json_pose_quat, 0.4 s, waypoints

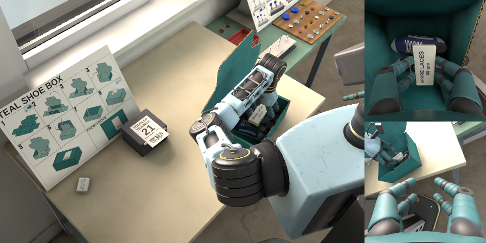R 362 -333 931, 47 57 -67, 33 -82 -47, 35, tips 19 -25 131, 19 25 131, -19 25 131, -19 -25 131. L 457 -55 862, -1 0 -100, -79 -61 0, 34, tips 18 24 130, 19 -26 131, -19 -25 131, -19 24 131. Base. Camera -240 454 1866, 58 -19 -79, -30 -95 1
{"right": {"position": [0.362, -0.333, 0.931], "rotation": [0.287, -0.910, -0.088, -0.287], "gripper": 0.035, "thumb": [0.019, -0.025, 0.131], "index": [0.019, 0.025, 0.131], "middle": [-0.019, 0.025, 0.131], "ring": [-0.019, -0.025, 0.131]}, "left": {"position": [0.457, -0.055, 0.862], "rotation": [0.000, 0.898, -0.440, -0.004], "gripper": 0.034, "thumb": [0.018, 0.024, 0.130], "index": [0.019, -0.026, 0.131], "middle": [-0.019, -0.025, 0.131], "ring": [-0.019, 0.024, 0.131]}, "base": [0.000, 0.000, 0.000]}

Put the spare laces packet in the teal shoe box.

{"right": {"position": [0.362, -0.333, 0.930], "rotation": [0.284, -0.910, -0.090, -0.287], "index": [0.019, 0.026, 0.131]}, "left": {"position": [0.458, -0.055, 0.850], "rotation": [0.000, 0.896, -0.444, -0.001], "gripper": 0.020, "thumb": [0.018, 0.011, 0.127], "index": [0.019, -0.006, 0.125], "middle": [-0.019, -0.006, 0.124], "ring": [-0.019, 0.006, 0.125]}}
